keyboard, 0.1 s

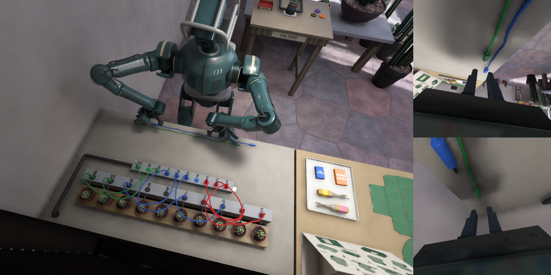R -340 1056 711, -70 70 14, -20 -1 -98, 22. L 226 1057 590, 69 71 -15, 21 1 98, 22. Base. Camera 1919, 5 87 49, 100 -6 0

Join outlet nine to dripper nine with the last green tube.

R> f2 L> d1 f2
